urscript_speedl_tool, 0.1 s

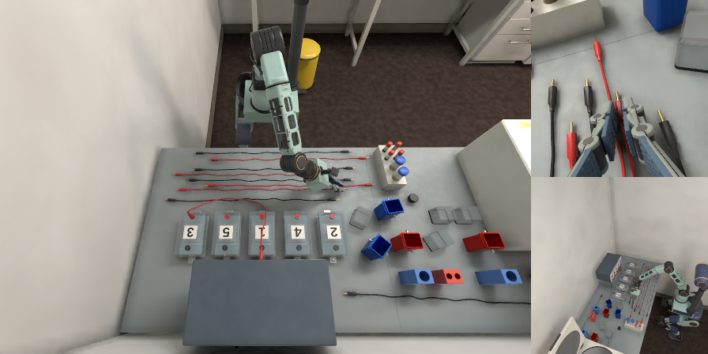R 285 864 376, 71 70 0, 0 0 -100, 10. Base. Camera 889, 0 90 44, 100 0 0

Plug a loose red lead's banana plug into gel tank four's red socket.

speedl(in_tool([0.031, -0.002, -0.150, 0.03, -0.29, -0.21]), a=5)
rq_move(255)
set_base([0.000, 0.000, 0.00])
